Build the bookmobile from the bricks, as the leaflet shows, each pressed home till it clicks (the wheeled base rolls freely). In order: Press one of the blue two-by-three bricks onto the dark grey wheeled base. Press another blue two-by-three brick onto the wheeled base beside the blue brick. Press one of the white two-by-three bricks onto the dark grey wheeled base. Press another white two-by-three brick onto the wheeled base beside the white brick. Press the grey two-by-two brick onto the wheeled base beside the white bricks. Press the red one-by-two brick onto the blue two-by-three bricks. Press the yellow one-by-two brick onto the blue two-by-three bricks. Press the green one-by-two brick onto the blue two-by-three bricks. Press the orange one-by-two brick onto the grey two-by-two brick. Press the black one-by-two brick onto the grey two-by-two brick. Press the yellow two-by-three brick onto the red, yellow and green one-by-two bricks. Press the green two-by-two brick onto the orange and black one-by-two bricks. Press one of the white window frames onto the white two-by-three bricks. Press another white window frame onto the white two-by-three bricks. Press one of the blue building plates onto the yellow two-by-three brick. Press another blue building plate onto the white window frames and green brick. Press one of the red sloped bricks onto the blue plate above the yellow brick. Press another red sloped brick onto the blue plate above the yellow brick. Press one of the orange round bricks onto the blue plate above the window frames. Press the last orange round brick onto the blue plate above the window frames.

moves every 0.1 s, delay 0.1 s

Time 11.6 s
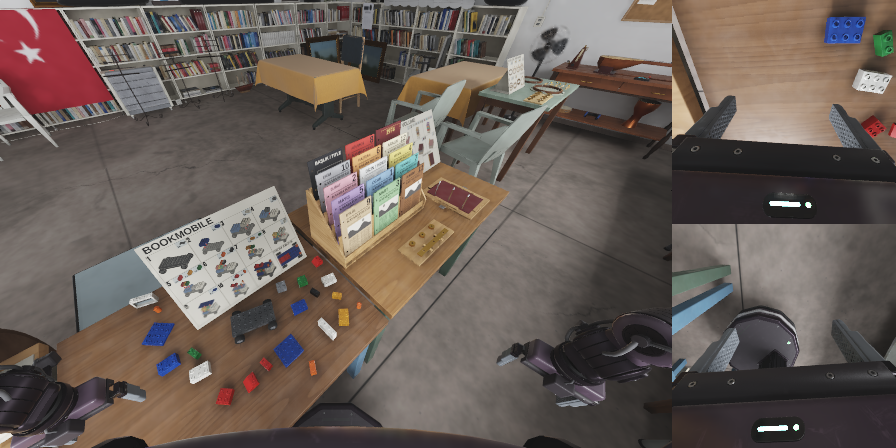C546 R609661271500600499577500436110e625548214 L375661258500600500584500554110e375553195 E500546

R500500499
hold
hold
hold
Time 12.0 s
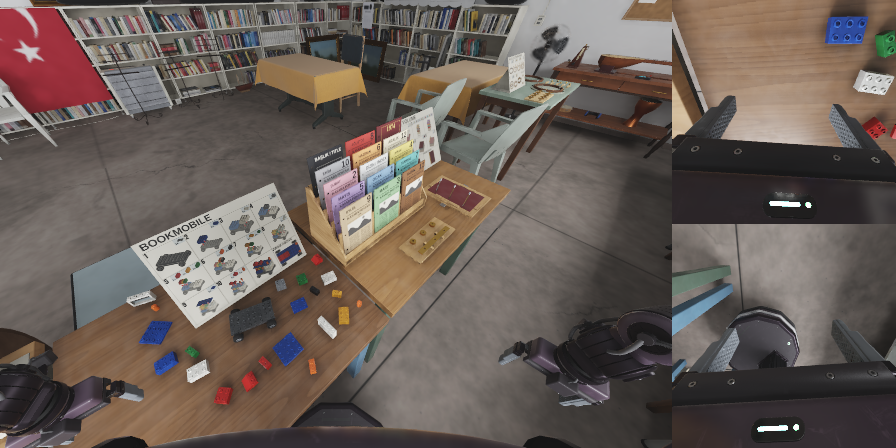C546 R609659272500600500577500436110e625548213 L375659258500600500584500554110e375553194 E500546

L501503508500499500500
L503506517500498500460
L505509528500497500460
L506510537500497500460
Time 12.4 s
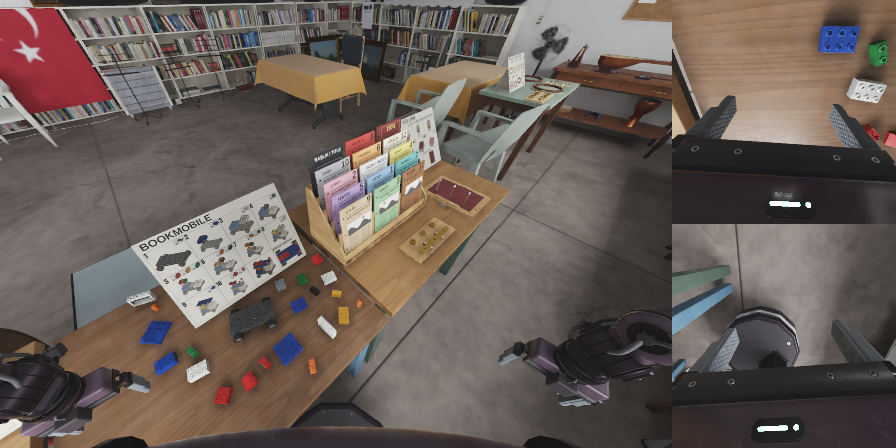C546 R609659272500600500577500436110e625548213 L376661263500600500583500556110e373554198 E500546

L506511541500496500500
L506512539500496500460e488508544
L505512532501497500469
L504511524501498500500
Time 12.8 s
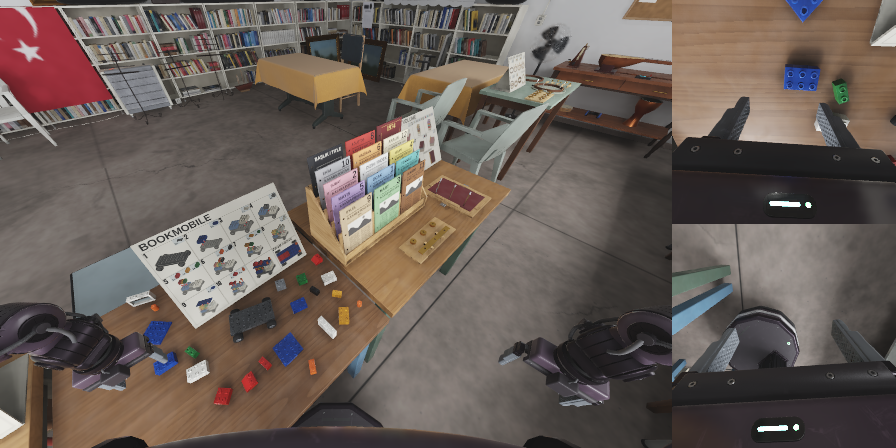C546 R609659271500600499577500436110e625548212 L379666281500600500580500561072e366557217 E500546

L502509514500498500500
L501507507
L500504502
hold
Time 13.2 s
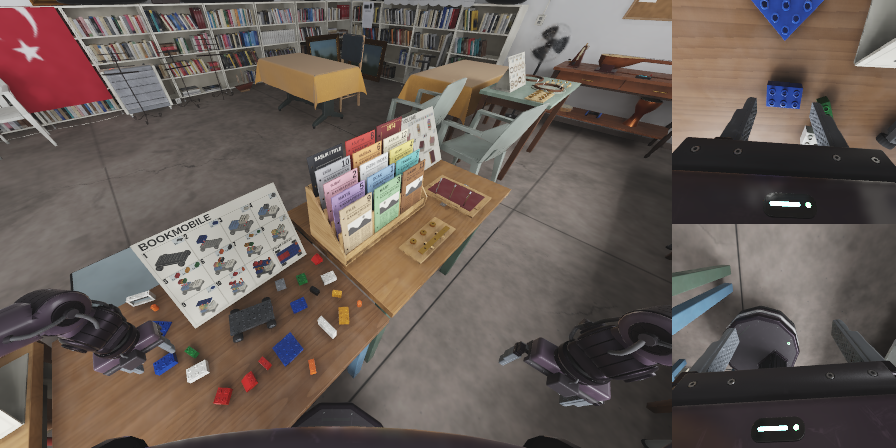C546 R609658271500600499577500436110e625548212 L380670287500600500578500562062e365558228 E500546

R500500499
hold
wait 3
L501499498
hold
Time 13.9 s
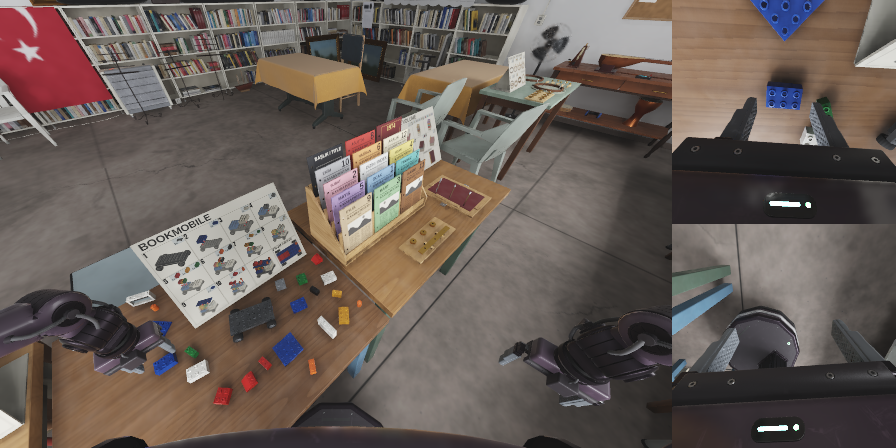C546 R609659271500600499577500436110e625548212 L380670287500600500578500562062e365558228 E500546

hold
hold
L500509500
L500518500500501500500
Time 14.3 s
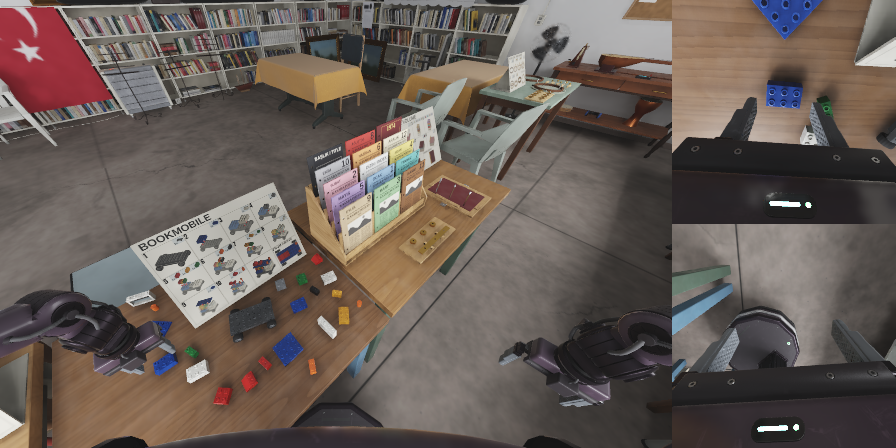C546 R609659271500600499577500436110e625548212 L380670287500600500578500562062e365558228 E500546

L500520499
L499518499
L500513499
L501507499
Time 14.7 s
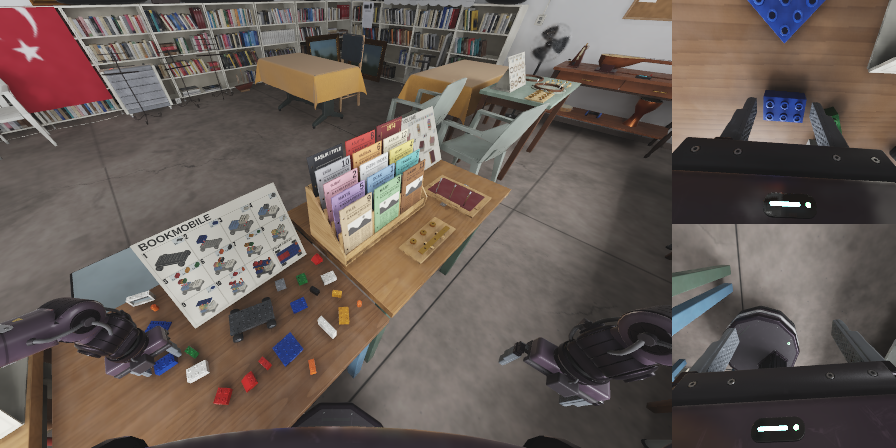C546 R609659271500600499577500436110e625548212 L380679286500600499579500562062e365559234 E500546

L500503498
hold
hold
L500499500501500500460
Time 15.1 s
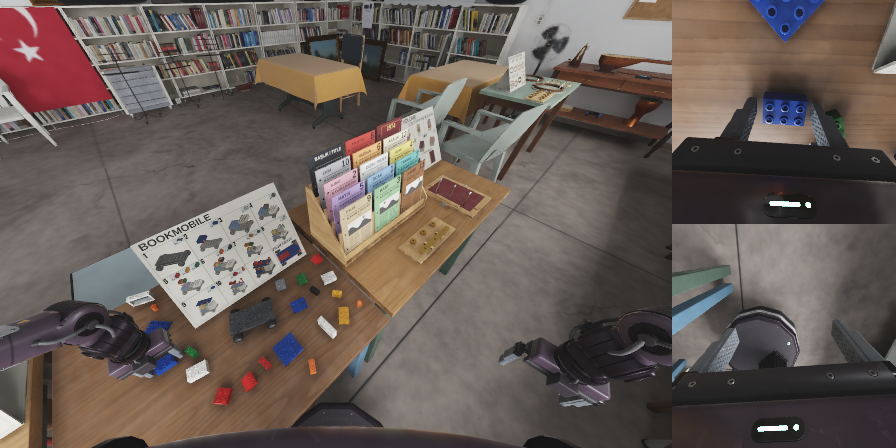C546 R609659271500600499577500436110e625548212 L380680286500600500579500562062e365559235 E500546

L500499500501500500460
L500500499500500500460
L500500499
L500499499500500500460
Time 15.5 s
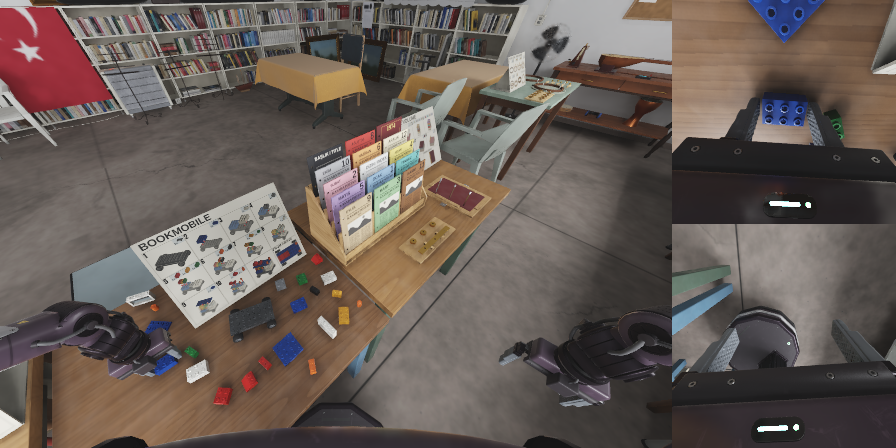C546 R609659271500600499577500436110e625548212 L380680286500600500579500562048e365559235 E500546

L500499499500500500490
L500497500500500500490
L500487500500500500490
L502477501
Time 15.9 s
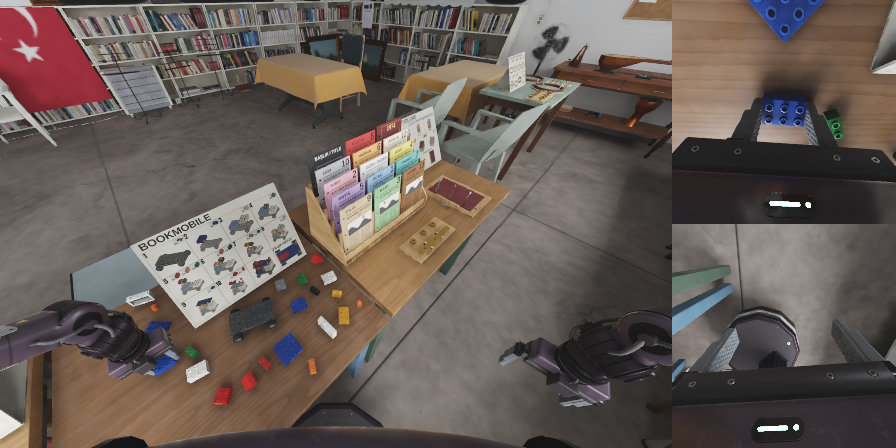C546 R609659271500600499577500436110e625548212 L380679286500600500579500562047e365559235 E500546

L512476506500502500500
L522480514500505501500
L532486523500507501500
L540491528500507500500
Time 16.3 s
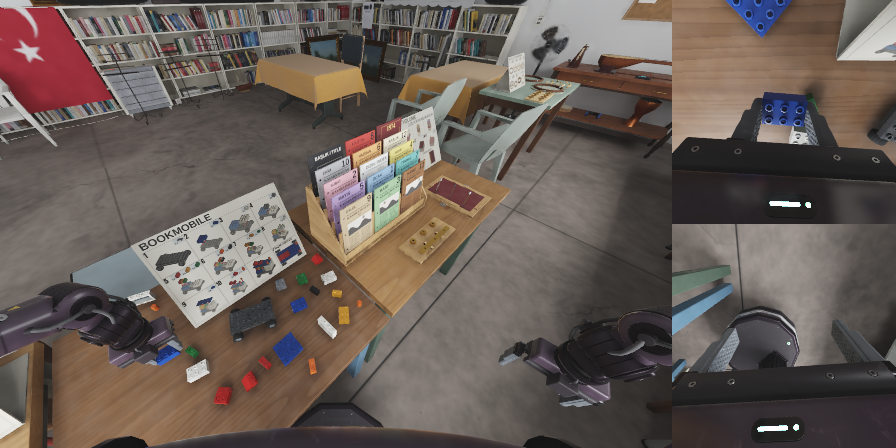C546 R609659272500600500577500436110e625548213 L387670291500600501582500558047e365558233 E500546

L543495529499507500500
L542496529500507500500
L541498528500508499500
L541499527500508499500
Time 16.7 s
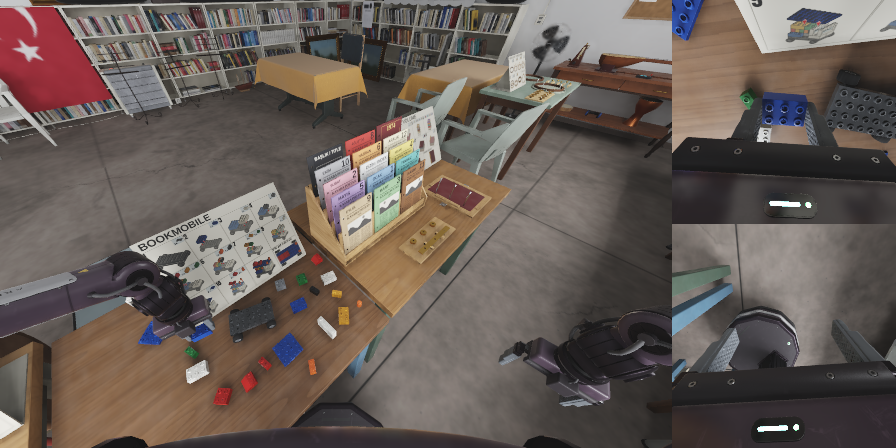C546 R609659271500600499577500436110e625548212 L405668304500600500588500548047e367560250 E500546

L536501524500506500500
L529503520501505500500e517502534
L519504512
L510504506501502500500
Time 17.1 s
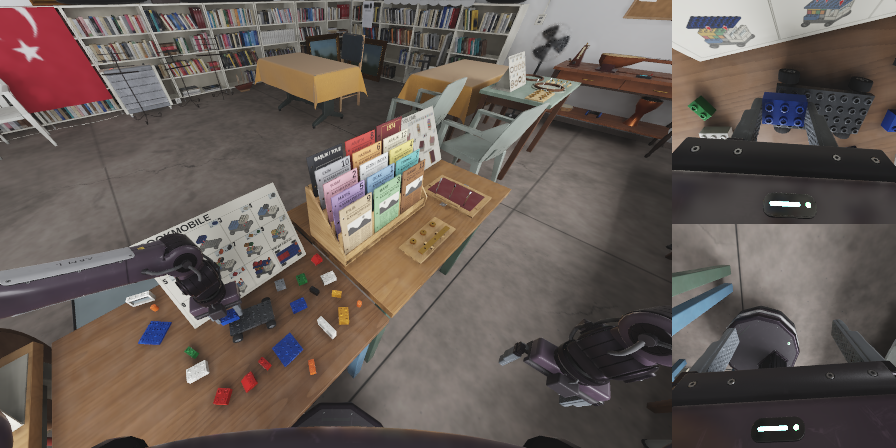C546 R609659271500600499577500436110e625548212 L420669314500600500592500540047e374562268 E500546

L503504501
L500503500
L499502499
hold
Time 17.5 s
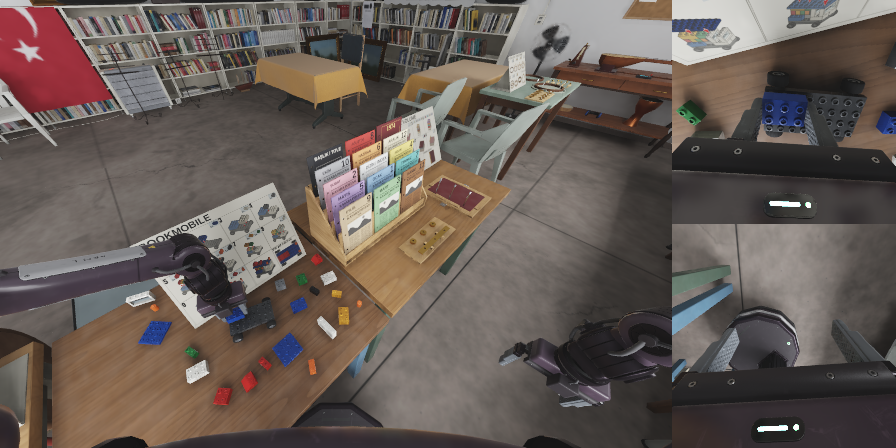C546 R609659271500600499577500436110e625548212 L422670315500600500592500539047e377563271 E500546

hold
hold
L500499500499500500500
L499500500499501499500
L499502500
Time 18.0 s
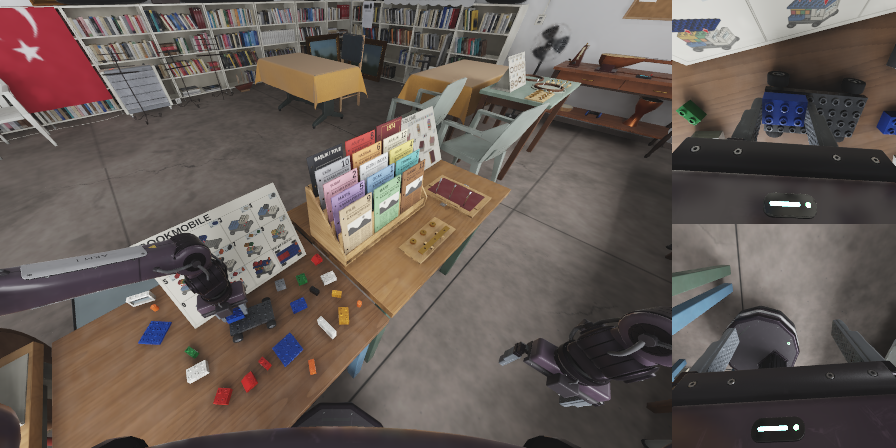C546 R609659271500600499577500436110e625548212 L422671315500600500592500539047e377563271 E500546

L499503499500500500500
L500503499
L499503499
L499503499
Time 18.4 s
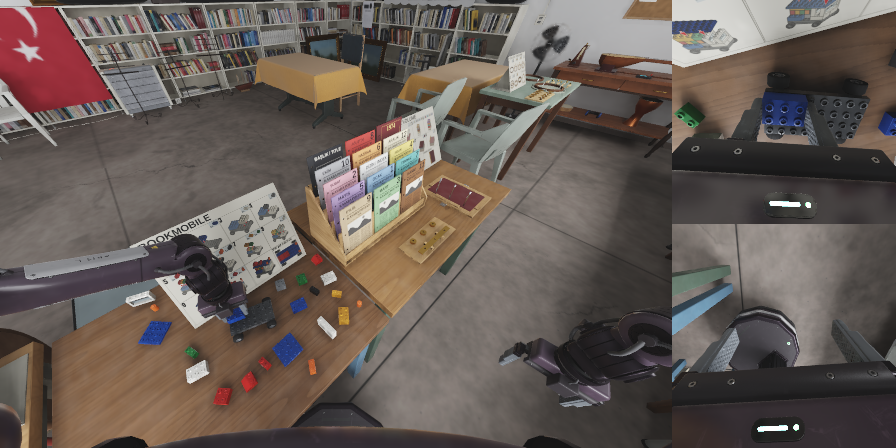C546 R609659271500600499577500436110e625548212 L422672316500600499592500538047e377563272 E500546

hold
hold
hold
L499504499
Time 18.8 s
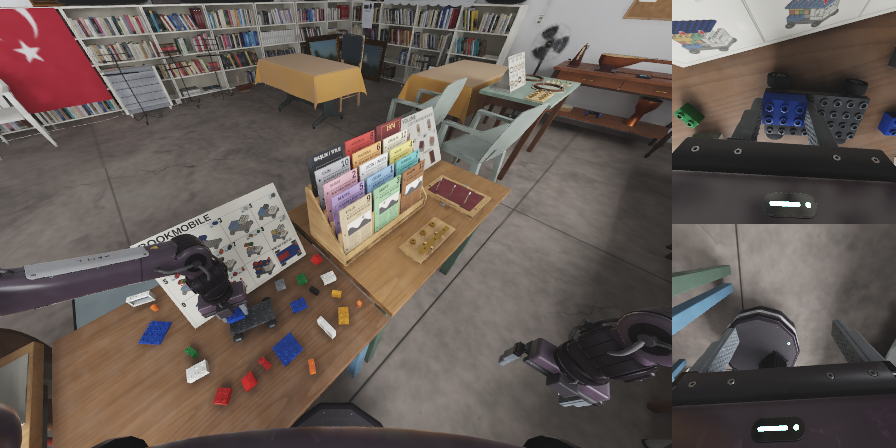C546 R609659271500600499577500436110e625548212 L422672316500600499592500538047e377563272 E500546

L499506499
L498508499
L497509498
L497509498
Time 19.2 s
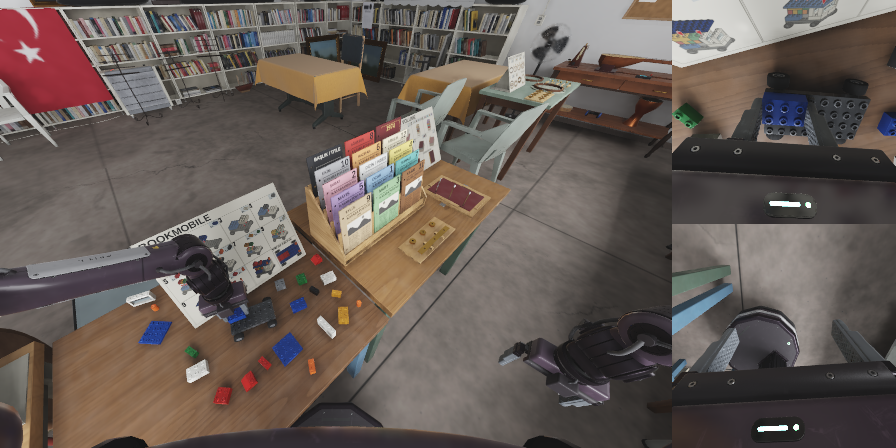C546 R609659272500600500577500436110e624548213 L422672316501600500592500538047e377564273 E500546

hold
hold
L497503498
L497500498500500500510
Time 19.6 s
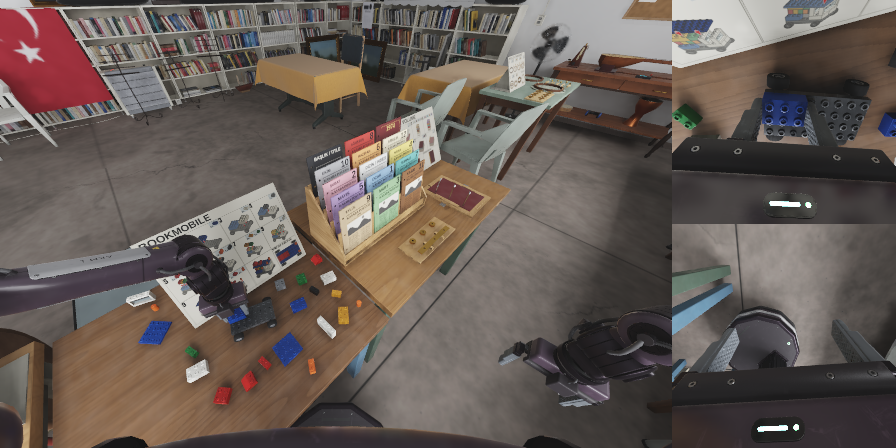C546 R609659272500600500577500436110e624548213 L422673316501600500592500538047e377564273 E500546

hold
hold
L500500499
hold
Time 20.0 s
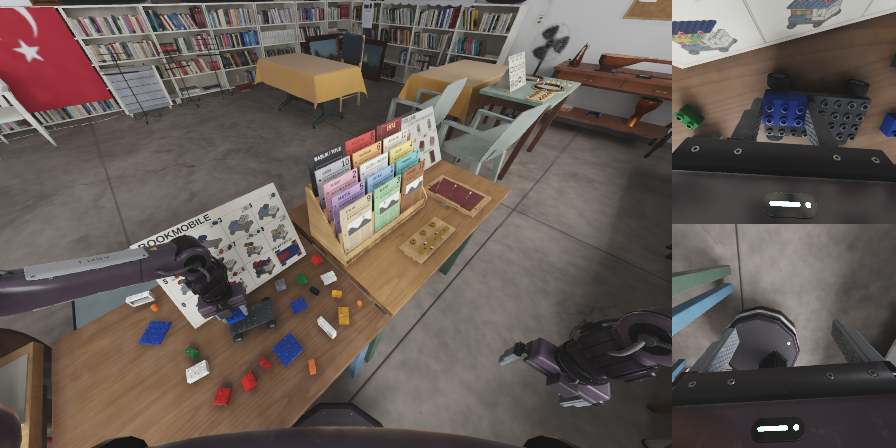C546 R609659271500600499577500436110e625548212 L422672316501600500592500538055e377564272 E500546

hold
L499498499
L499488499
L502477500
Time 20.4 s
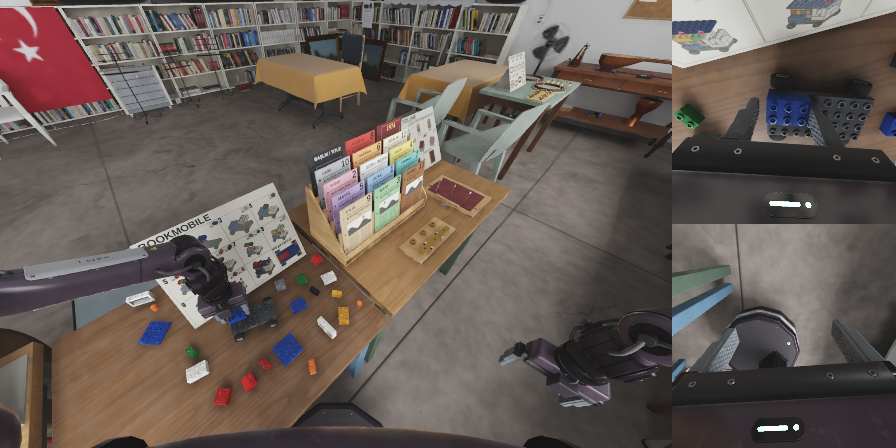C546 R609659271500600499577500436110e625548212 L422672315501600499592500538057e377563271 E500546

L513477502500499500500
L525484505500498500505
L536493509
L543500512500498501500e526502534
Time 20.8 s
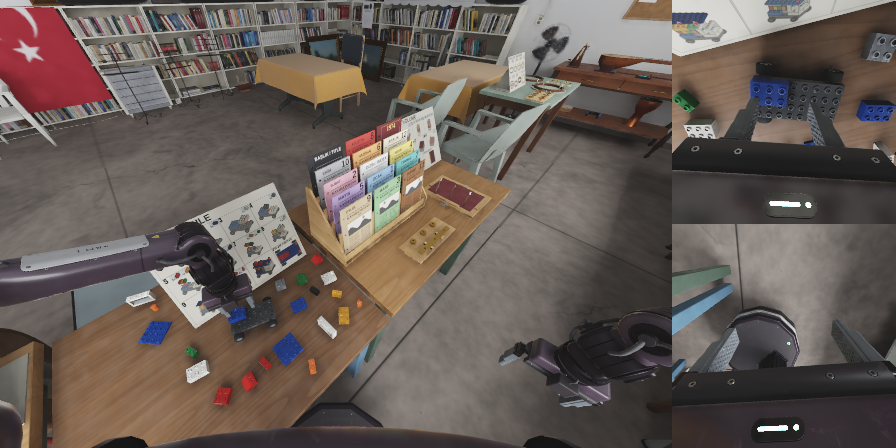C546 R609659271500600500577500436110e625548212 L429663317501600500592499540057e378561273 E500546

L545504511
L545505511500498500500
L544506510500498500500
L543507510501498500500
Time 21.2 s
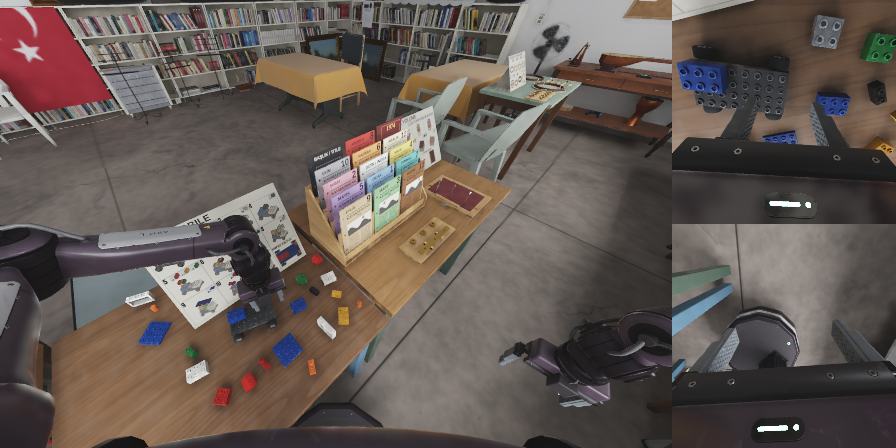C546 R609659271500600499577500436110e624548212 L449665322500600499591501542062e390564287 E500546

L537508508501498499500
L528509506
L518508504500499500500
L509506502
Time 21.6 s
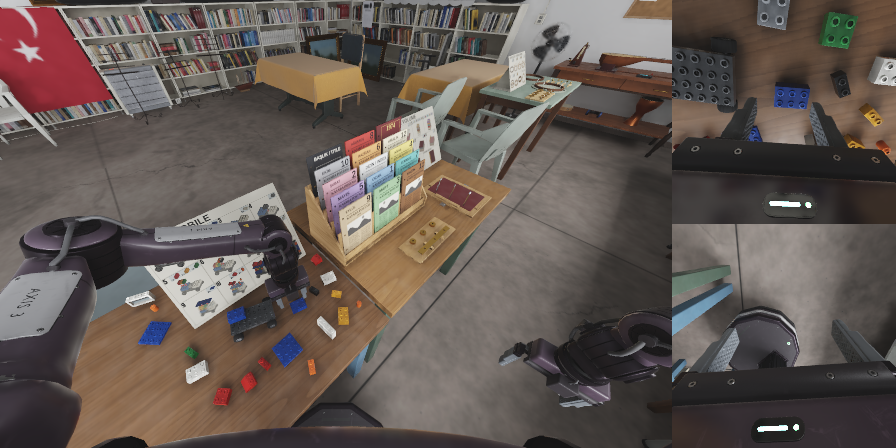C546 R609659271500600499577500436110e624548211 L464669326500600500590500544062e404568296 E500546

L503503500
hold
hold
hold
hold
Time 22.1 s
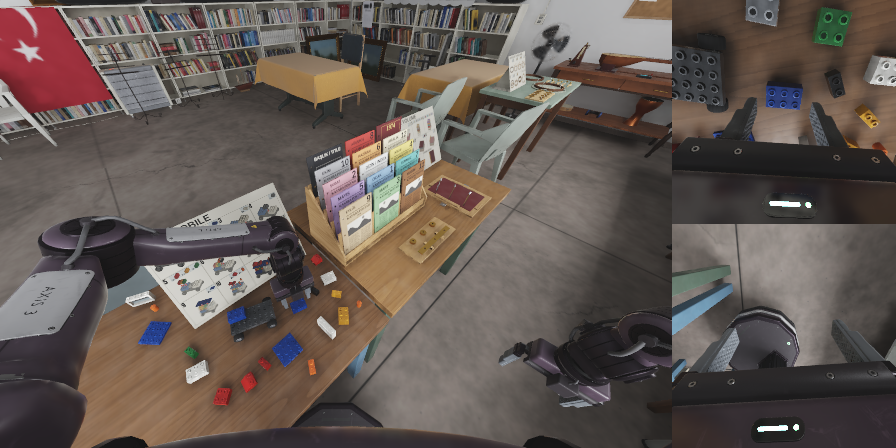C546 R609659271500600499577500436110e624548211 L466671326500600500589500545062e407570297 E500546

L498500499
hold
L498500499
hold
L499499499
hold
L500503499
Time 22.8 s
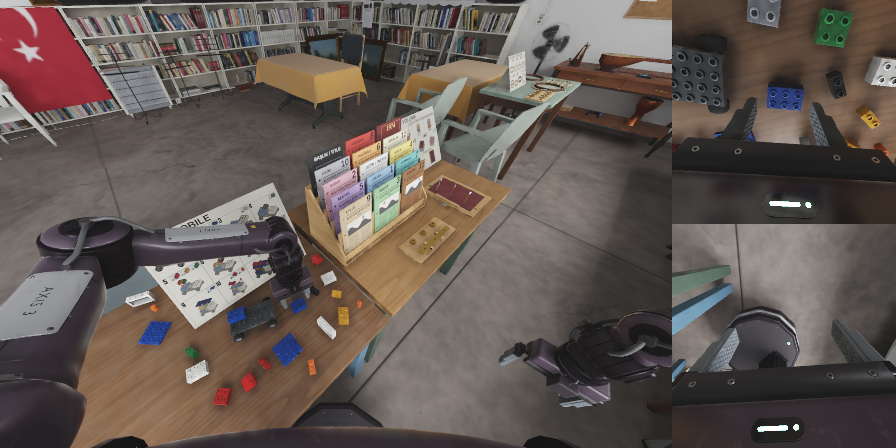C546 R609659271500600499577500436110e624548211 L466671326500600500589500545062e406570297 E500546

L500511499
L500517499
L499518499e507506502
L499515499
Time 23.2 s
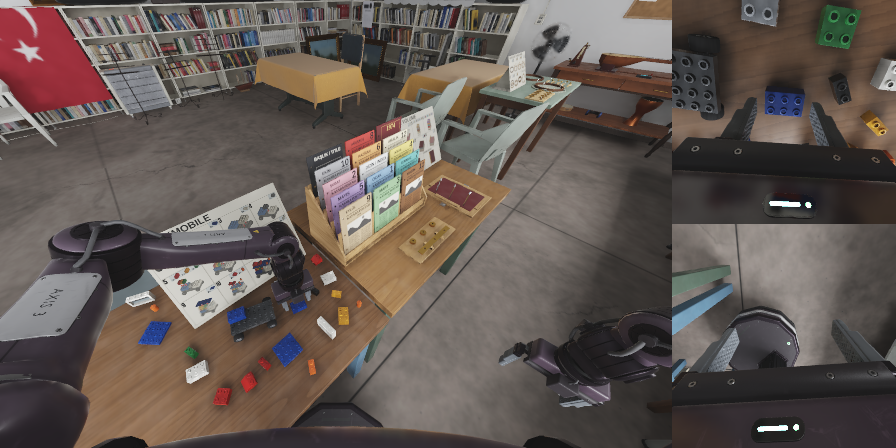C546 R609659271500600499577500436110e624548212 L466676326500600499589501545062e408572297 E500546

L500510499501501499500
L499505499
hold
L499500499
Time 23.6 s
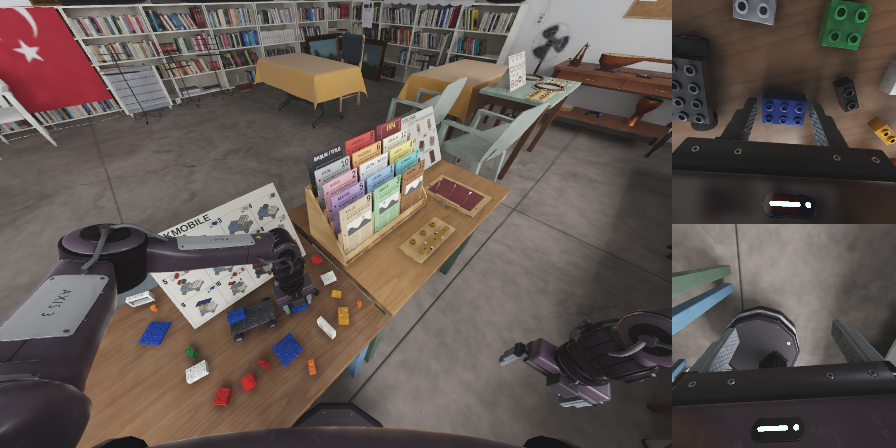C546 R609659271500600499577500436110e624548211 L466680326500600500590500544062e409574297 E500546

L499500499500500500460
L499500499500500500460
L499499499500500500460
hold
L500499499500500500460
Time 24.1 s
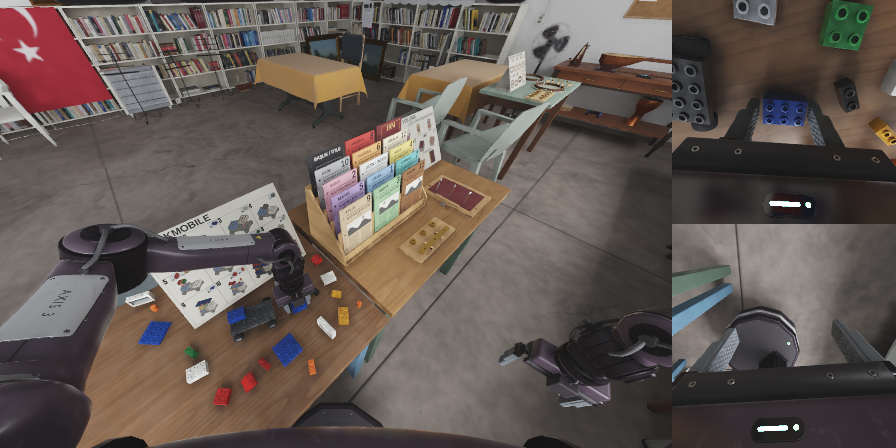C546 R609659271500600499577500436110e624548211 L466680326500600500590500544049e409574297 E500546

L500500499500500500490
L499499499500500500490
L499493499500500500490
L499486499
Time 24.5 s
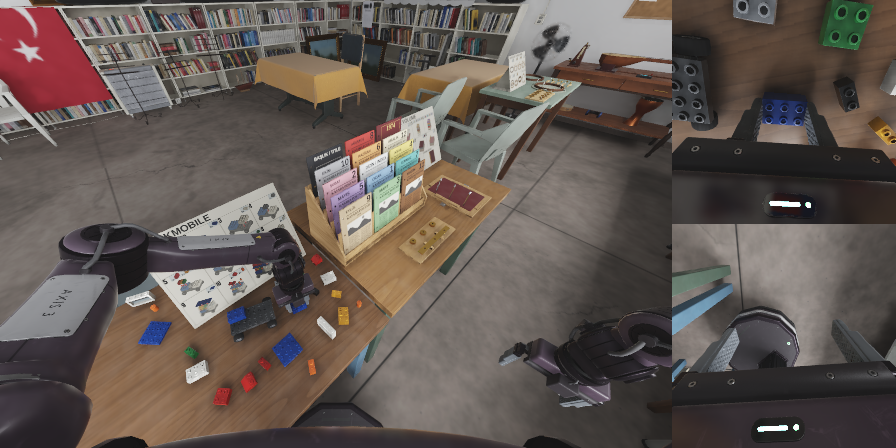C546 R609659271500600499577500436110e624548211 L466680326500600500590500544046e409574297 E500546

L499479499
L498474499
L489475495
L477479490500501500500
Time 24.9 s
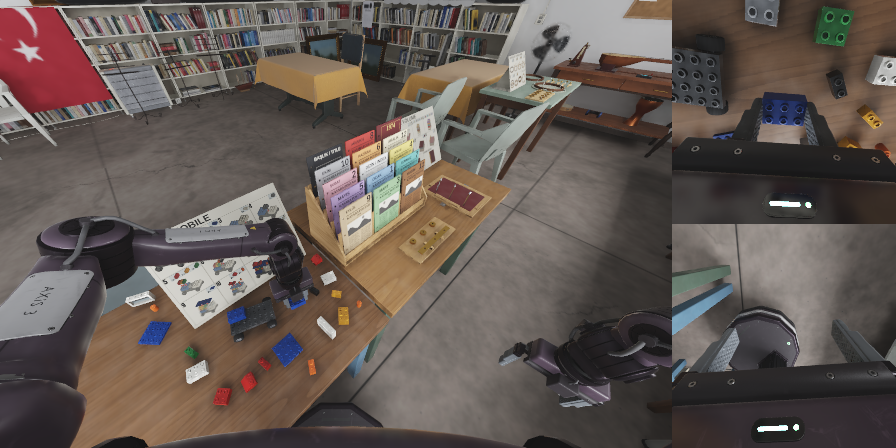C546 R609659271500600499577500436110e624548211 L465670326500600500590500544046e406570297 E500546

L467485484500502500500
L460489481500502500500
L457493480
L456495480500502500500
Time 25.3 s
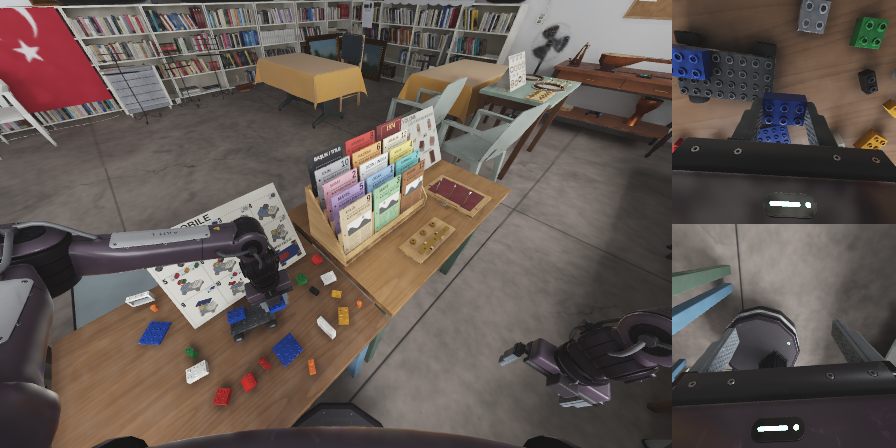C546 R609659271500600499577500436110e624548211 L450664319500600501591500542046e393565289 E500546

L456497480e471492469
L458498481499502500500e474491469
L464499483
L471502486500501500500
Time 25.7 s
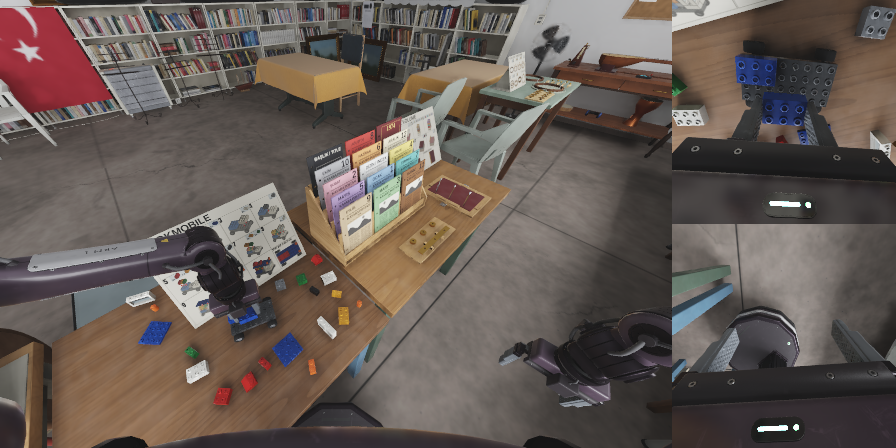C546 R609659271500600500577500436110e625548212 L432663311500600500592500539046e379561275 E500546

L481504491
L489505495
L495505497
L499503499
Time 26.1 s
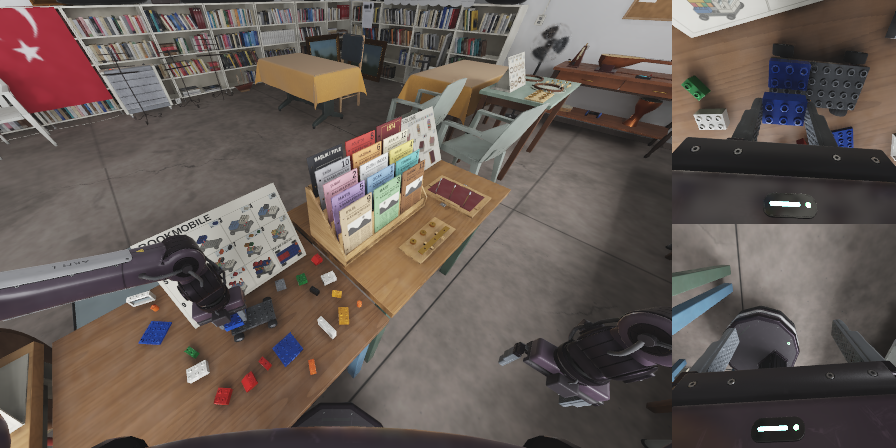C546 R609659271500600499577500436110e625548212 L425665308500600500592500539046e374561267 E500546

L500501500
hold
hold
L502500499500501500500
L503500499
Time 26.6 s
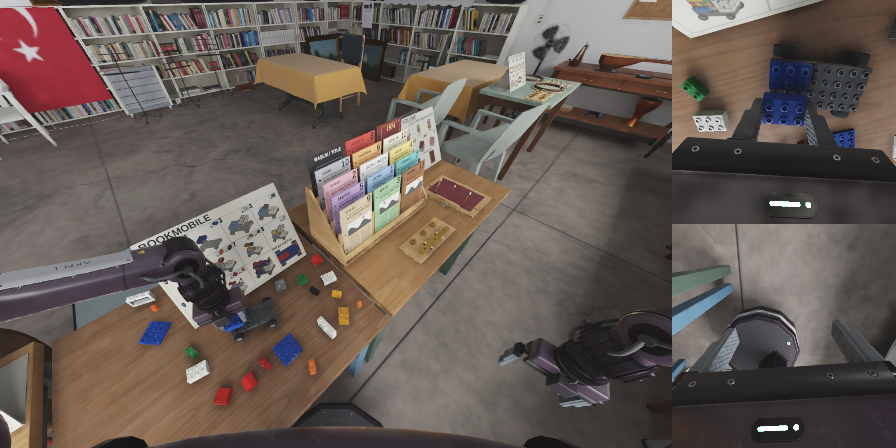C546 R609659271500600499577500436110e625548212 L424666308500600500592500539046e374561267 E500546

L502501499
L500503499
L499507499
L499509499
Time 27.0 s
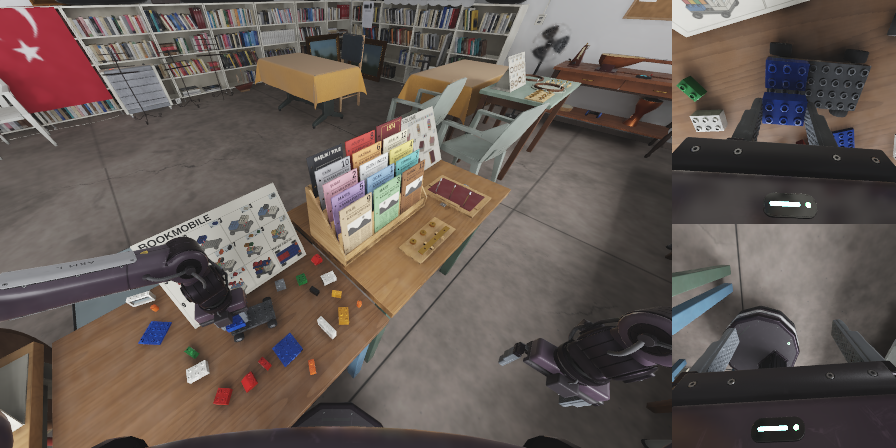C546 R609659271500600499577500436110e625548212 L425666308500600500593500538046e374562268 E500546

L499508500
L499506501
L500504500
L500503499
